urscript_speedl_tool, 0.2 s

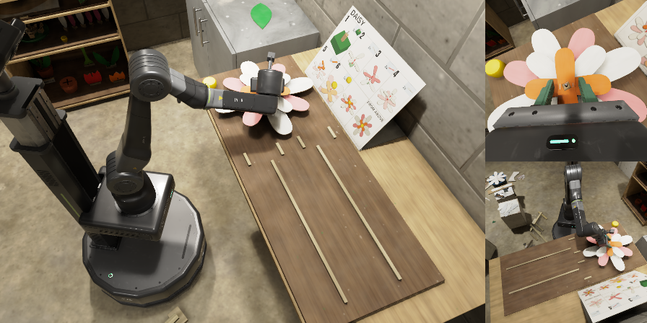R 87 968 977, 1 75 66, 100 0 -2, 48. Base. Camera 1873, 0 83 56, 100 -1 0

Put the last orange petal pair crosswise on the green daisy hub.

speedl(in_tool([0.013, 0.000, -0.064, 0.00, 0.00, 0.00]), a=5)
rq_move(135)
set_base([0.000, 0.000, 0.00])
